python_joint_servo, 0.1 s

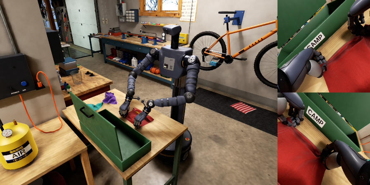R joints 43 25 -66 80 22 -52 48, 610 -86 12, 5 4 -100, 98 21 6, 0, tips 17 46 118, 21 60 123, 4 62 123, -13 63 122, -28 65 109. L joints 45 26 -67 78 24 -50 47, 618 95 11, 4 -5 -100, -98 20 -5, 1, tips 17 -44 118, 20 -59 122, 4 -62 123, -13 -64 122, -28 -66 109. Torso joints 766. Base. Camera 1371 953 926, -59 -66 -46, -74 68 -2
right.servo_j([0.753, 0.439, -1.146, 1.398, 0.378, -0.900, 0.829])
right.gripper.move(0.000)
right.move_thumb(0.017, 0.046, 0.118)
right.move_index(0.021, 0.060, 0.123)
right.move_middle(0.004, 0.062, 0.123)
right.move_ring(-0.013, 0.063, 0.122)
right.move_little(-0.028, 0.065, 0.109)
left.servo_j([0.782, 0.451, -1.170, 1.363, 0.423, -0.868, 0.828])
left.gripper.move(0.001)
left.move_thumb(0.017, -0.044, 0.118)
left.move_index(0.020, -0.059, 0.122)
left.move_middle(0.004, -0.062, 0.123)
left.move_ring(-0.013, -0.064, 0.122)
left.move_little(-0.028, -0.066, 0.109)
torso.move(0.766)
base.move(0.000, 0.000, 0.000)

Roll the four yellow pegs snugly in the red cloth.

right.servo_j([0.748, 0.437, -1.148, 1.389, 0.379, -0.896, 0.828])
right.move_thumb(0.017, 0.049, 0.118)
right.move_index(0.021, 0.054, 0.121)
right.move_middle(0.004, 0.060, 0.123)
right.move_ring(-0.013, 0.059, 0.122)
right.move_little(-0.028, 0.062, 0.109)
left.servo_j([0.776, 0.447, -1.172, 1.352, 0.418, -0.859, 0.828])
left.gripper.move(0.000)
left.move_thumb(0.018, -0.052, 0.116)
left.move_index(0.020, -0.052, 0.121)
left.move_middle(0.004, -0.058, 0.123)
left.move_ring(-0.013, -0.060, 0.122)
left.move_little(-0.028, -0.063, 0.109)
